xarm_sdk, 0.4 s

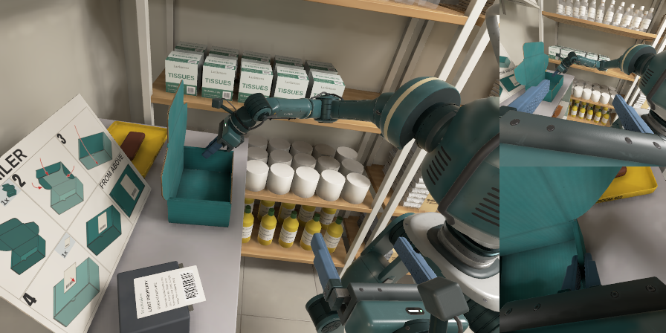R 483 -493 71, 57 -23 -79, -36 -93 1, 9. L 449 73 291, -29 -95 -7, -96 29 -4, 110. Base. Camera 725 249 590, -38 -72 -58, -92 38 13
right.set_servo_cartesian([483.3, -493.2, 70.9, 179.5, -38.2, -21.0])
right.set_gripper_position(67)
left.set_servo_cartesian([449.4, 72.7, 291.3, -151.2, -85.4, -135.7])
left.set_gripper_position(850)
base.move(0.0, 0.0, 0.0)

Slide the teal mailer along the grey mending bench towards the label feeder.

right.set_servo_cartesian([532.6, -415.5, 70.4, 180.3, -38.4, -14.3])
right.set_gripper_position(0)
left.set_servo_cartesian([449.5, 72.9, 291.2, -151.1, -85.4, -135.8])
